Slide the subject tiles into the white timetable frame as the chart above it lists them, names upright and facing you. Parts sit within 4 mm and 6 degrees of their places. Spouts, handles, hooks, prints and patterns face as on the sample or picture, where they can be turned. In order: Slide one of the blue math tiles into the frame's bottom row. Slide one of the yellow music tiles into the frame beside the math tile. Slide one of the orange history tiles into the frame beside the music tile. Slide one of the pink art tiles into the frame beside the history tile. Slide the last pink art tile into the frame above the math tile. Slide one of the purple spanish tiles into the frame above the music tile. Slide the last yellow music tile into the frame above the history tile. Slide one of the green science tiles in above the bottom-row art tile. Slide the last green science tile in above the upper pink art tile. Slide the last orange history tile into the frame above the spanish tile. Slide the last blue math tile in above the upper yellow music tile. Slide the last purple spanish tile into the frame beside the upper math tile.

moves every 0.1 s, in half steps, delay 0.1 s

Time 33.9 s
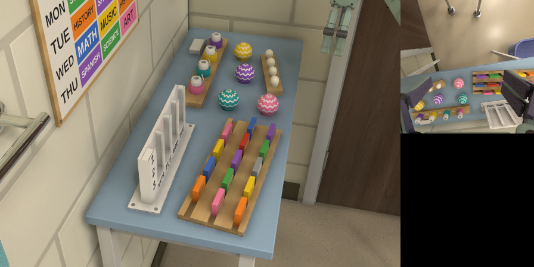C538 R581625486500600500461500408120e609598407

hold
B503503500
B512511500
B523520500
B532528500
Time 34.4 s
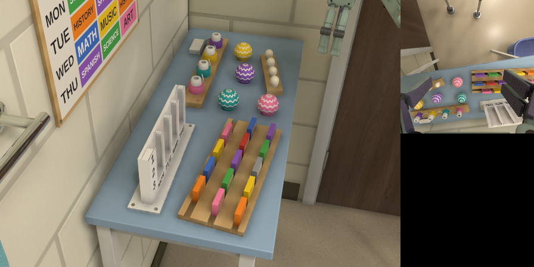C538 R578624485500600500461500408120e607598406

B537533500
B536533500
B531528500
B522520500
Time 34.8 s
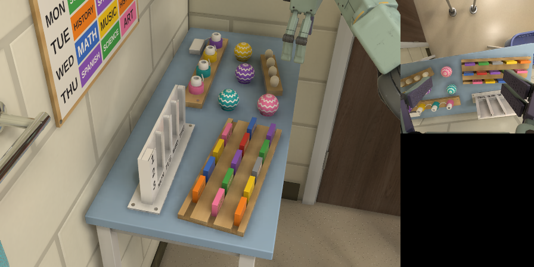C538 R556625477500600500461500408120e584598398

B511510499
hold
hold
hold
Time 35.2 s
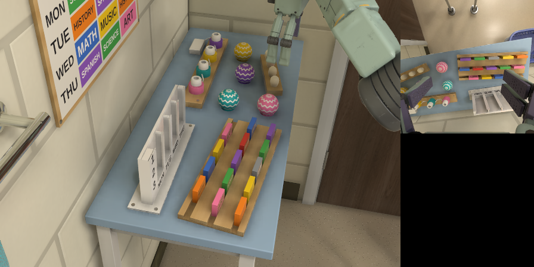C538 R553625476500600500461500408120e580598397

hold
hold
hold
R496512502500488500460
R491526506500472500460
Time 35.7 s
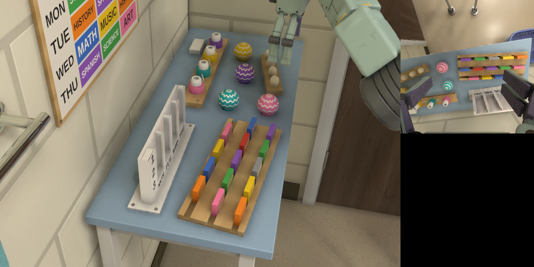C538 R553625476500600500462500407120e581598397

R485546511500450500460
R478564514500430500460
R475572515500418500460e499500502
R474574516502410501460e489510505
